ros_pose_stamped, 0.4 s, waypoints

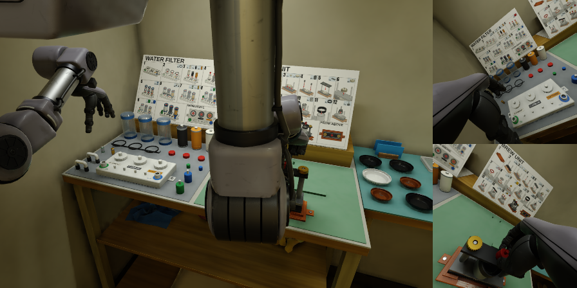R 426 -332 156, 3 -2 -100, 95 -32 3, 9, tips 14 33 124, 22 59 125, 5 55 124, -12 43 56, -28 40 51. L 437 223 236, 0 0 -100, -100 0 0, 96, tips 15 12 123, 26 -105 124, 5 -106 125, -16 -106 122, -40 -102 103. Base. Camera -264 -261 569, 87 15 -47, 18 -98 1
right_pose: {position: {x: 0.4265, y: -0.3323, z: 0.1564}, orientation: {x: 0.812, y: 0.583, z: 0.008, w: 0.016}}
right_gripper: {position: 0.0094}
right_thumb: {thumb_x: 0.0143, thumb_y: 0.0330, thumb_z: 0.1236}
right_index: {index_x: 0.0216, index_y: 0.0593, index_z: 0.1246}
right_middle: {middle_x: 0.0050, middle_y: 0.0555, middle_z: 0.1240}
right_ring: {ring_x: -0.0117, ring_y: 0.0426, ring_z: 0.0558}
right_little: {little_x: -0.0277, little_y: 0.0401, little_z: 0.0507}
left_pose: {position: {x: 0.4369, y: 0.2230, z: 0.2356}, orientation: {x: -0.707, y: 0.707, z: 0.000, w: 0.000}}
left_gripper: {position: 0.0960}
left_thumb: {thumb_x: 0.0150, thumb_y: 0.0120, thumb_z: 0.1231}
left_index: {index_x: 0.0259, index_y: -0.1054, index_z: 0.1244}
left_middle: {middle_x: 0.0050, middle_y: -0.1062, middle_z: 0.1253}
left_ring: {ring_x: -0.0161, ring_y: -0.1063, ring_z: 0.1217}
left_little: {little_x: -0.0397, little_y: -0.1020, little_z: 0.1032}
base: {forward: 0.0000, left: 0.0000, turn_left: 0.000}

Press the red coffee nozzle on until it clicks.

right_pose: {position: {x: 0.4247, y: -0.3314, z: 0.1521}, orientation: {x: 0.812, y: 0.583, z: 0.004, w: 0.011}}
right_gripper: {position: 0.0000}
right_thumb: {thumb_x: 0.0186, thumb_y: 0.0643, thumb_z: 0.1098}
right_index: {index_x: 0.0206, index_y: 0.0448, index_z: 0.1189}
right_middle: {middle_x: 0.0050, middle_y: 0.0404, middle_z: 0.1169}
right_ring: {ring_x: -0.0115, ring_y: 0.0418, ring_z: 0.0564}
right_little: {little_x: -0.0275, little_y: 0.0399, little_z: 0.0510}
left_pose: {position: {x: 0.4362, y: 0.2238, z: 0.2355}, orientation: {x: -0.707, y: 0.707, z: 0.000, w: 0.000}}
base: {forward: -0.0001, left: 0.0002, turn_left: 0.000}
